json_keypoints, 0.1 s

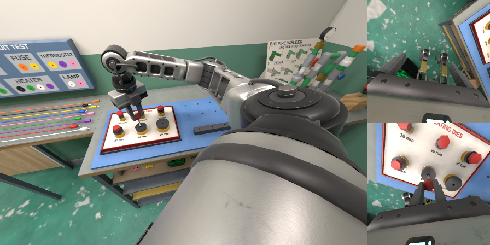R 451 -242 885, 0 0 -100, -10 -100 0, 24. L 360 136 1057, 0 0 -100, 0 -100 0, 110. Base. Head -53 46. Camera 88 -65 1215, 42 -56 -72, -80 -60 0
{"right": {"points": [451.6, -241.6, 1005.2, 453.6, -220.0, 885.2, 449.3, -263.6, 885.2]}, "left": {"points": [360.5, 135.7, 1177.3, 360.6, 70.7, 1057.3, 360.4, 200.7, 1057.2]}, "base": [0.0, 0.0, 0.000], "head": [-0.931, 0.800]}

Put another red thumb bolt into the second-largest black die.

{"right": {"points": [451.8, -241.6, 998.2, 452.7, -231.5, 878.2, 450.6, -252.2, 878.2]}, "base": [-0.1, 0.0, 0.000], "head": [-0.929, 0.800]}
